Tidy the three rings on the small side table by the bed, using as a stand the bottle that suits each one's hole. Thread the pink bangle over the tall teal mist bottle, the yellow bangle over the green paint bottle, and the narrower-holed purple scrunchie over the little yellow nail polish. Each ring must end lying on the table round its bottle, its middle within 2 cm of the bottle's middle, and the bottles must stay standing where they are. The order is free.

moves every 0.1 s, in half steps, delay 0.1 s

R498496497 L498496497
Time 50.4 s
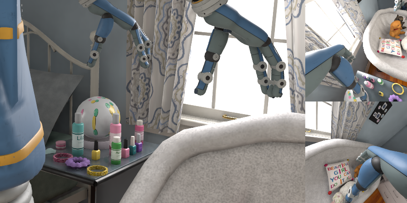C513 R558559567500600500597500525154t526483696i537667699m507668700r478668694e520425469 L475562676500600500403500475153t526517696i537333698m507332700r478331694e438394637

hold
Li502500500m501500500r500517502
Li503500500m502500500r500566490
Li504500500m503500500r502593454
Lm503500500r504576417
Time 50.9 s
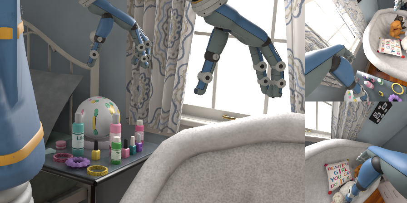C513 R558559567500600500597500525154t526483696i537667699m507668700r478668694e520425469 L475562676500600500403500475153t526517696i540333699m509332700r478381690e438394637

Lr504533428
hold
Lr500500490
Lt500499500i500501501m500501500
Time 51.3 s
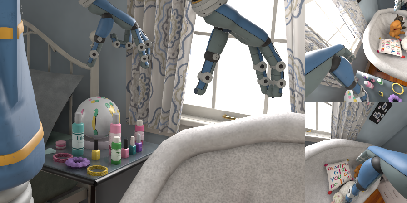C513 R558559567500600500597500525154t526483696i537667699m507668700r478668694e520425469 L475562676500600500403500475153t526518696i541333699m511332700r482435608e438394636

L498500494t500491502i500513501m500509500
L496508491t500486502i500515501m500512500
L495520484t500487501i500511500m500512500
L492530476500502500500t500492500i500510499m500512500
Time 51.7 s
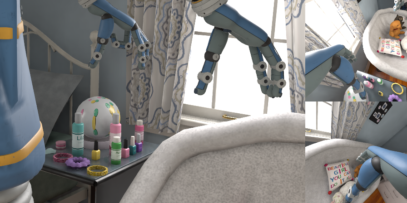C513 R558559567500600500597500525154t526483696i537667699m507668700r478668694e520425469 L475563675500600500403500475137t526508698i541347700m511343700r481436607e438394637

L490544467i500511500m500512500
L487556460500504500500i500511500m500512500
L487564457t500496498i500513500m500512500
L486568455499504498500t500490500i500512500m500512500
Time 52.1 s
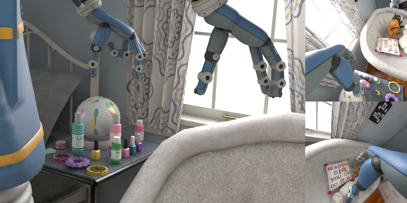C513 R558559567500600500597500525154t526483696i537667699m507668700r478668694e520425469 L473571670500600500403500477116t527501698i541360700m511358700r481436607e443399639

L485568454t500488500i501512500m500512500
L485568454499504498500t500488500i501505500m500511500
L485566454t500489500i500504500m500505500
L485566454499504498500t500489500m500504500
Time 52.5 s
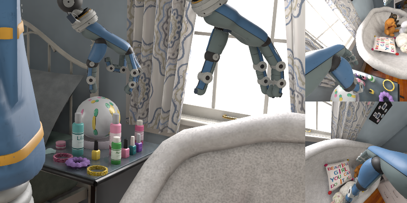C513 R558559567500600500597500525154t526483696i537667699m507668700r478668694e520425469 L471583663500600499402500478088t527487698i542373700m511373700r481436607e450410644

L485568454t500501500i500501500m500501500
L485568454497504500500t500493500i500506500m500506499r500500497
L486568455t500496500i500501500m500501500r500500499
L487568457498504501500r500500501
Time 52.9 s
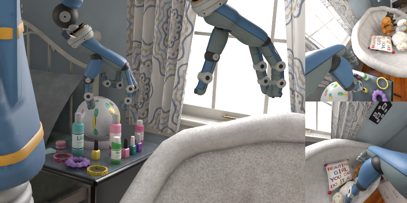C513 R558559567500600500597500525154t526483696i537667699m507668700r478668694e520425469 L469595656500600499402500480076t527479698i542377700m511377699r481435605e456423649

L486568455t500497500
L486568455499504498500r500500501
L486568455499504498500
L487568457499504498500
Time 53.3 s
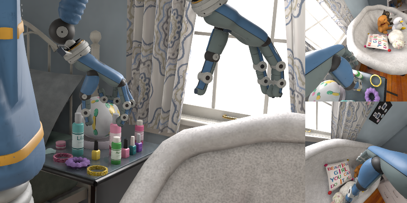C513 R558559567500600500597500525154t526483696i537667699m507668700r478668694e520425469 L467607649500600498402500482074t527475698i542376700m511376700r481436607e461436653

L487570457
L486570458497504500500
L487568460
L488566464499504498500
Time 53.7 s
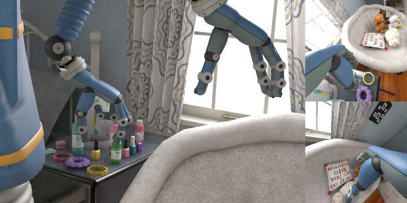C513 R558559567500600500597500525154t526483696i537667699m507668700r478668694e520425469 L465619642500600497401500484073t527475698i542375700m511376700r481436607e464451655

L490560467
L491552472
L493538480500502500500
L495526486
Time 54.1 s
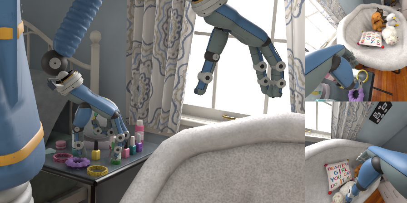C513 R558559567500600500597500525154t526483696i537667699m507668700r478668694e520425469 L464629637501600497401500485073t527475698i542375700m511376700r481436607e466465656

hold
L499504496
hold
hold
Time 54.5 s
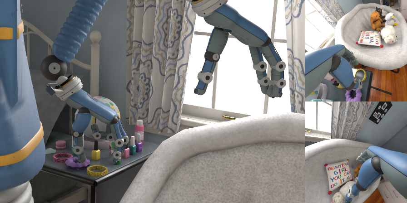C513 R558559567500600500597500525154t526483696i537667699m507668700r478668694e520425469 L464633636501600497401500486073t527475698i542375700m511376700r481436607e466469656

hold
hold
hold
L498494497
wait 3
L499496498
hold
hold
L499498498
L499504498499500498500
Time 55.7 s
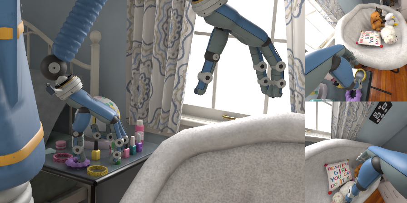C513 R558559567500600500597500525154t526483696i537667699m507668700r478668694e520425469 L464633636500600497401500486073t527475698i542375700m511376700r481436607e466469656

L499508498
L499512498
L499510498
L499510498
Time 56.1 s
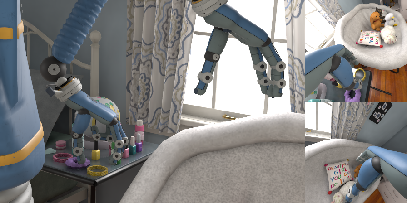C513 R558559567500600500597500525154t526483696i537667699m507668700r478668694e520425469 L464634636501600496401500486073t527475698i542375700m511376700r481436607e466471657

L500510497
L499512498
L499512498
L499512498
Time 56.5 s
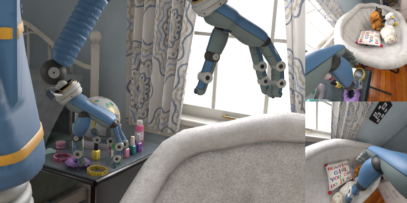C513 R558559567500600500597500525154t526483696i537667699m507668700r478668694e520425469 L464637636501600496401501486073t527475698i542375700m511376700r481436607e466473657

L499510498
L499510498
L499510498
L499512498
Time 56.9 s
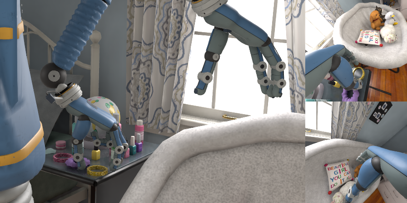C513 R558559567500600500597500525154t526483696i537667699m507668700r478668694e520425469 L464639636501600496401501486073t527475698i542375700m511376700r481436607e466476657

L499512498
L499510498
L499496498
Lm501499501
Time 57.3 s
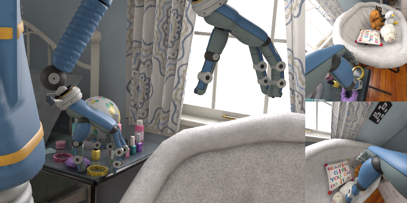C513 R558559567500600500597500525154t526483696i537667699m507668700r478668694e520425469 L464641636501600496401501486073t527475698i542375700m511376699r481436607e466477657

hold
hold
Lm500498500
hold
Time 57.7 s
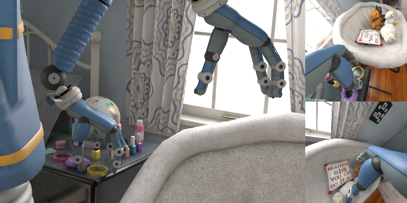C513 R558559568500600500597500525154t526483696i537667699m507668700r478668694e520425469 L464641636501600496401501486073t527475698i542375700m511376700r481436607e466477657

Lt500495500i500505500m500505500
Lt500488500i500512500m500512500
Lt500488500i500512500m500512500
Lt500489500i500506500m500510500
Lt500501500i500501500m500501500
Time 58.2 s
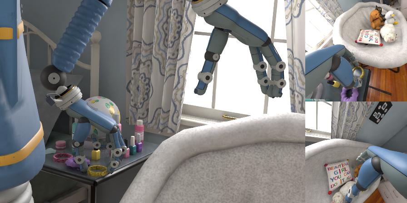C513 R558559567500600500597500525154t526483696i537667699m507668700r478668694e520425469 L464641636501600496401500486055t527466698i542385700m511385700r481436607e466477657

Lt500498499i500502499m500501499r500500498
Lt500495498i500503499m500502498r500500495
Lm500502499
Lt500493499i499504500m500503500r500500495
Lr500500495
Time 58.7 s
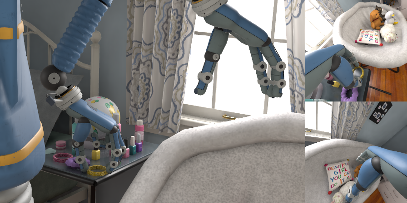C513 R558559567500600500597500525154t526483696i537667699m507668700r478668694e520425469 L464641636501600496401500486054t527466698i542387699m511386699r481435602e466477657

Lr500499495
Lr500499496
Lr500499496
Lr500499496
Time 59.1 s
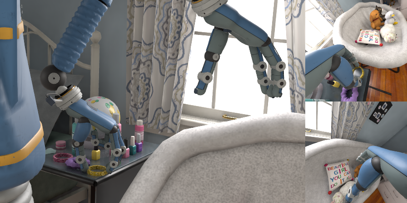C513 R558559567500600500597500525154t526483696i537667699m507668700r478668694e520425469 L464641636501600496401501486053t526466698i542387700m511386700r481435596e466477657

hold
L498492497r500498497
L499486498
L499470498
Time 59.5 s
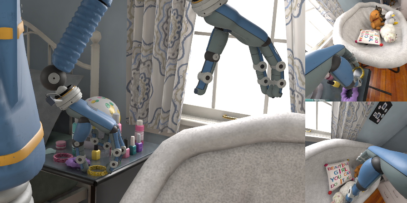C513 R558559567500600500597500525154t526483696i537667699m507668700r478668694e520425469 L464640636501600496401501486053t526466698i542387700m511386700r481433592e466477657

L501452502t501494499r500499499
L503430508
L511410517500502500500
L519400531
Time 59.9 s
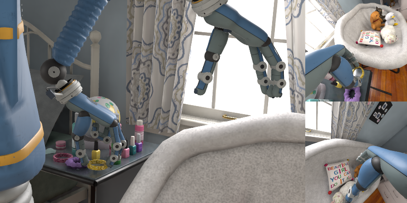C513 R558559567500600500597500525154t526483696i537667699m507668700r478668694e520425469 L464634637501600496401501486053t527466698i542387700m511386700r481431590e466471657

L529400548500502503500
L539414568500502503500
L547434582
L547456585501502502500
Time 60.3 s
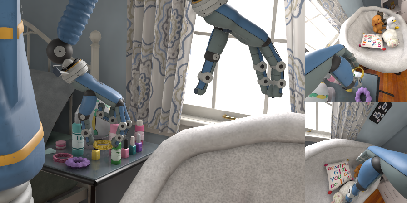C513 R558559567500600500597500525154t526483696i537667699m507668700r478668694e520425469 L468619643501600496401500487053t527466698i542387700m511386700r481431590e463451656

L543476576
L532488559
L523494540
L513496523503500498500
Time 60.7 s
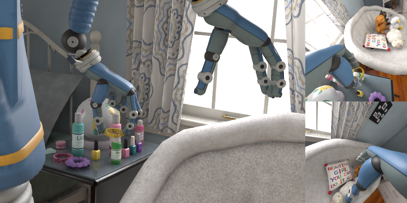C513 R558559568500600500597500525154t526483696i537667699m507668700r478668694e520425469 L475614657499600495401499488053t527466698i542387700m511386700r481431590e460442656

hold
hold
hold
L498498497
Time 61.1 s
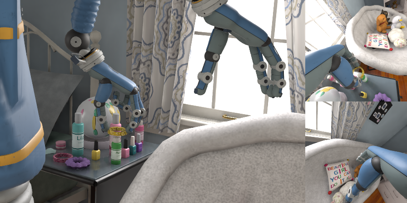C513 R558559567500600500597500525154t526483696i537667699m507668700r478668694e520425469 L477614660500600496401499489053t527466698i542387700m511386700r481431590e459442656

L499508496503500500500
L498524494506500501500
L498546491508500501500
L497566490513500500500
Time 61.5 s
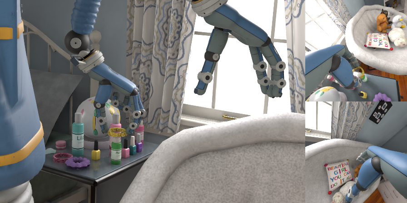C513 R558559567500600500597500525154t526483696i537667699m507668700r478668694e520425469 L477615660500600498401500488053t527466698i542387700m511386700r481431590e461443656

L500582490516500501500
L498592491517500499500
L497586492517500499500
L497570492514500499500
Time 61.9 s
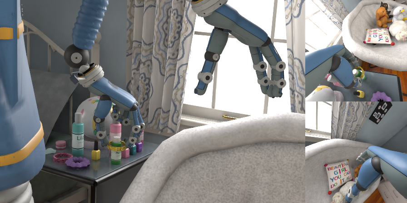C513 R558559567500600500597500525154t526483696i537667699m507668700r478668694e520425469 L477628659499600505401499488053t527466698i542387700m511386700r481431590e467457654

L498544494
L500524497507502500500t500495499i500503499
Lt500498500i500501500m500501500
L499502498t500501500i500499500m500499500
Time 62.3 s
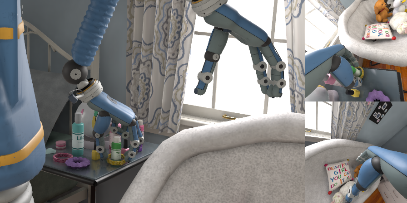C513 R558559567500600500597500525154t526483696i537667699m507668700r478668694e520425469 L477638659499599511401500488053t527466698i542387700m511386700r481431590e471469651

Lt500502500i500498500m500498500
Lt500503500i500496500m500496500
Lt500504500i500495500m500495500
Lt500502500i500495500m500495500r500503507
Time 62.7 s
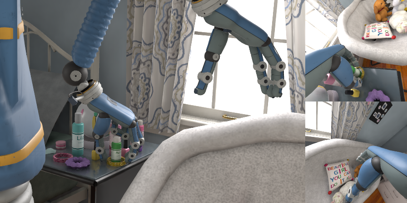C513 R558559567500600500597500525154t526483696i537667699m507668700r478668694e520425469 L477639659499599512401500489057t527468698i542385700m511385700r481431590e472470651

Lt500501500r500502508
Lr500502509
Lr500501509
Lr500502507
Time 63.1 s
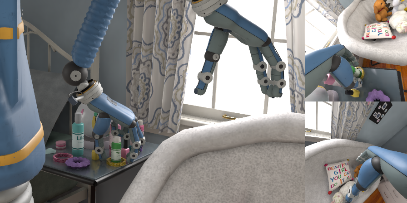C513 R558559567500600500597500525154t526483696i537667699m507668700r478668694e520425469 L477639659499599512401500489065t526471698i542380700m511379700r481434598e472470651

Lr500501505
hold
hold
L499488498500494500500
L499480498499490498500
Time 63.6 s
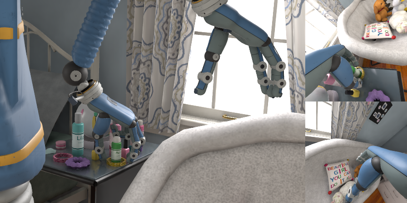C513 R558559567500600500597500525154t526483696i537667699m507668700r478668694e520425469 L477639659499599512401500489065t526471698i542380700m511379700r481436606e472470651

L499466498499482498500
L497454500499476498500
L498440501499468498500
L497430502498460497500
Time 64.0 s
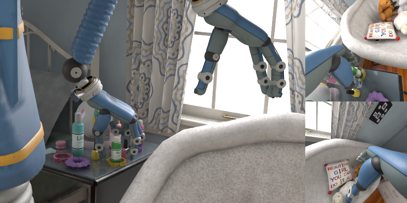C513 R558559567500600500597500525154t526483696i537667699m507668700r478668694e520425469 L477635659499599512402501480065t526471698i542380700m511379700r481436606e471466651

L494426502498456497500
L486424501498456497500
L475428497498456497500
L464434492498456497500
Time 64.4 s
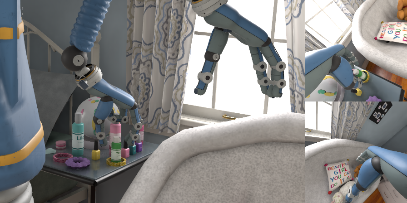C513 R558559567500600500597500525154t526483696i537667699m507668700r478668694e520425469 L476624660498600510410503457065t526471698i542380700m511379700r481436606e469455651

L451448485498456497500
L440462480498456497500
L432478476498456497500
L429488476498456497500
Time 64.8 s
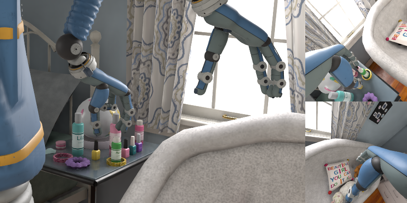C513 R558559567500600500597500525154t526483696i537667699m507668700r478668694e520425469 L470614658498600508424504436065t526471698i542380700m511379700r481436606e466447652

L426500476498456497500
L425508477496456498500
L425516477496456498500
L427520480496456498500
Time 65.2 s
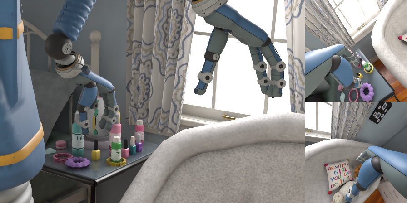C513 R558559567500600500597500525154t526483696i537667699m507668700r478668694e520425469 L458613654499600506443505418065t526471698i542380700m511379700r481436606e464452656

L427524480496456498500
L428526484496456498500
L430530488498456497500
L432532494498456497500
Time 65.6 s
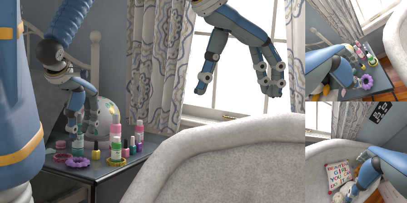C513 R558559567500600500597500525154t526483696i537667699m507668700r478668694e520425469 L446617651500600504467504406065t526471698i542380700m511379700r481436606e460461661

L434538500498456497500
L439540509495456496500
L445542520495456496500
L454542532495458496500
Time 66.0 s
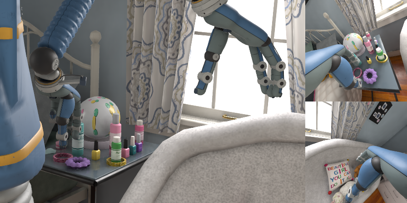C513 R558559567500600500597500525154t526483696i537667699m507668700r478668694e520425469 L435624651501600504493504400065t526471698i542380700m511379700r481436606e454472666

L471540545496458498500
L485536549498460497500
L498528547499464498500
L505522536499472498500
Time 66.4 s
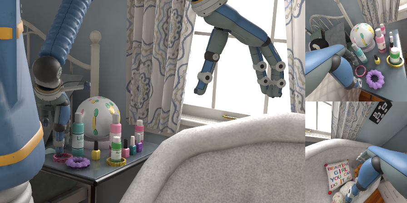C513 R558559567500600500597500525154t526483696i537667699m507668700r478668694e520425469 L429631658503600502518501402065t526471698i542380700m511379700r481436606e445475672

L508516524499480498500
L505510514500488500500
L500504507500494500500
hold
